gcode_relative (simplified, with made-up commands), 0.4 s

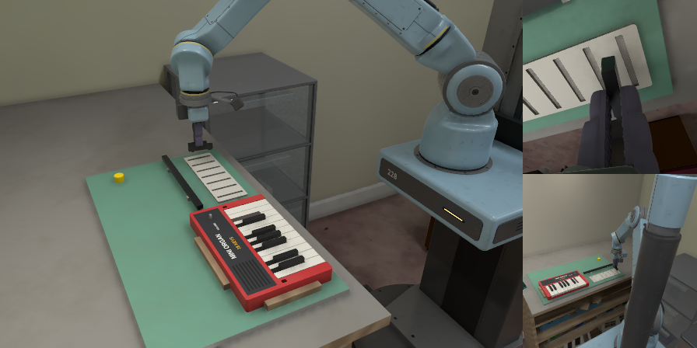R 565 -281 70, 1 0 -100, -12 -99 0, 8. Base. Camera 855 626 514, -39 -78 -49, -90 44 0

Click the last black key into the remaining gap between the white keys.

G91 G1 X0.9 Y63.3 Z15.7 A0.5 B0.2 C-39.8 S0.1
